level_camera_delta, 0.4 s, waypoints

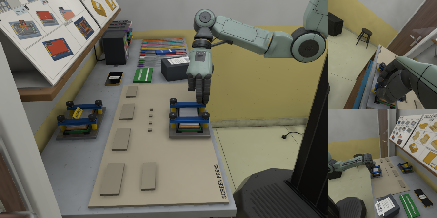R 123 425 809, 0 100 -2, -24 -2 -97, 16, tips 18 37 149, 30 71 150, 9 74 150, -13 52 67. Base. Camera 504, -2 50 87, 100 3 0

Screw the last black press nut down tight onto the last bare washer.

R500500500500574500485t502515496i499493498m499492497r500500500
